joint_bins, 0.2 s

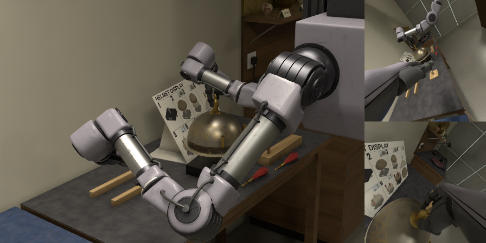R joints 50 -4 55 -40 -102 80, 639 -336 1064, 0 1 -100, 4 -100 -1, 12, tips 16 28 125, 22 66 126, 5 45 63, -12 43 55, -28 40 51. L joints 13 44 110 88 -88 -51, 459 311 1045, 6 -18 -98, -25 95 -19, 42, tips 69 -88 86, 30 -140 101, 5 -149 106, -20 -141 101, -44 -119 89. Torso joints 544. Base. Camera -460 1214 1674, 59 -73 -34, -78 -62 -3

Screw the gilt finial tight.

105 133 177 151 154 45 40 128 126 128 128 131 128 128 128 128 128 128 128 128 128 128 128 128 128 128 128 128 110 128 128 128 128 128 128 128 128 128 128 128 128 128 128 128 128 128 128 128
